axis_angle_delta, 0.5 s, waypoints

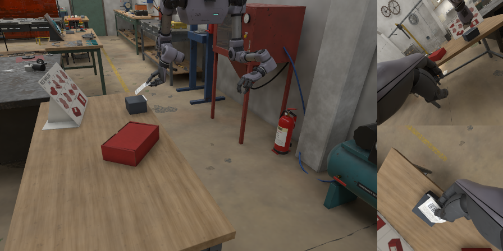R 119 -397 950, -4 -87 -48, -18 48 -86, 0, tips 15 39 124, 21 53 125, 5 49 125, -12 42 58, -28 39 53. L 391 103 927, 4 -36 -93, -13 92 -36, 28, tips 15 -26 124, 22 -69 125, 5 -68 125, -11 -40 66, -27 -38 60. Base. Camera 1649 -741 1447, -83 33 -45, 36 93 1

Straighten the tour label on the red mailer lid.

right position: 4.3 2.6 0.0; rotation: -0.14 -0.35 -0.92 38.9; thumb: 0.1 0.7 -0.2; index: 0.0 -0.3 -0.1; middle: 0.0 -0.4 -0.2; ring: 0.0 -0.1 0.1; little: 0.0 -0.1 0.1
left position: 11.0 -2.2 3.0; rotation: -0.57 0.18 0.80 13.3; gripper: 2.4; thumb: 0.0 -0.1 0.0; index: 0.0 0.3 0.1; middle: 0.0 0.1 0.0; ring: 0.0 0.0 0.1; little: 0.0 0.0 0.1
base: 0.0 0.0 0.0
